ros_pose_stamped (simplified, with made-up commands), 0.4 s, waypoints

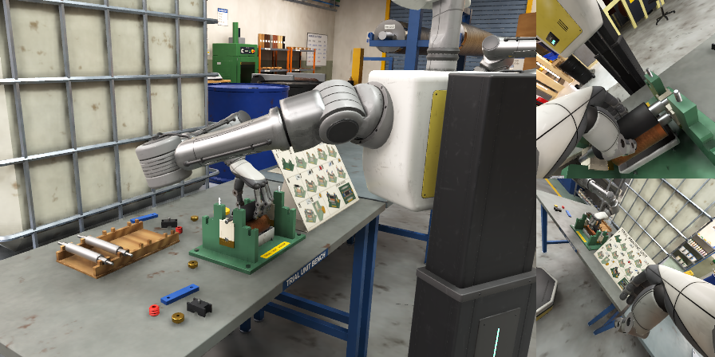R 407 -449 351, 0 0 -100, 57 82 0, 34, tips 14 26 134, 25 76 136, 7 76 136, -11 76 131. L 438 279 109, 1 -1 -100, 84 54 0, 35, tips 14 -25 134, 25 -76 136, 6 -77 135, -11 -78 131. Base. Camera -696 750 539, 88 -41 -26, -42 -91 2
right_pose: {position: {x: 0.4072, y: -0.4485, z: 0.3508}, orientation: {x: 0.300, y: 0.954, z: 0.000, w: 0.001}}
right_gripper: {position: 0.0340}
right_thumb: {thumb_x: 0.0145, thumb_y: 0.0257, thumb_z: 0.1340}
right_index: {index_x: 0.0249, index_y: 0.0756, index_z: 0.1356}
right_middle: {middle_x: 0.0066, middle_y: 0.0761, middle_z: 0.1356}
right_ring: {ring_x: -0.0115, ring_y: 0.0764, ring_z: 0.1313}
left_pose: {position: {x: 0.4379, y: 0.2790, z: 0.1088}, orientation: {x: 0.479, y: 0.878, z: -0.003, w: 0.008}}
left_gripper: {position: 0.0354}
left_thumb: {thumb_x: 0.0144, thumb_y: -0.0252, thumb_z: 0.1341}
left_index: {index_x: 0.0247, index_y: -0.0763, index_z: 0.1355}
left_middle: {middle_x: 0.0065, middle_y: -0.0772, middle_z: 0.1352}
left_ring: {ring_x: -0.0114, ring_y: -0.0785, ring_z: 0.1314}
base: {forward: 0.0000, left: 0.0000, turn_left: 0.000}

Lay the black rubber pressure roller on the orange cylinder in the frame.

right_pose: {position: {x: 0.4072, y: -0.4486, z: 0.3507}, orientation: {x: 0.300, y: 0.954, z: 0.000, w: 0.001}}
right_gripper: {position: 0.0339}
right_thumb: {thumb_x: 0.0148, thumb_y: 0.0258, thumb_z: 0.1340}
right_middle: {middle_x: 0.0066, middle_y: 0.0756, middle_z: 0.1356}
left_pose: {position: {x: 0.4380, y: 0.2791, z: 0.1071}, orientation: {x: 0.479, y: 0.878, z: -0.003, w: 0.008}}
left_gripper: {position: 0.0372}
left_thumb: {thumb_x: 0.0144, thumb_y: -0.0243, thumb_z: 0.1341}
left_index: {index_x: 0.0248, index_y: -0.0774, index_z: 0.1355}
left_middle: {middle_x: 0.0065, middle_y: -0.0782, middle_z: 0.1352}
left_ring: {ring_x: -0.0114, ring_y: -0.0795, ring_z: 0.1314}
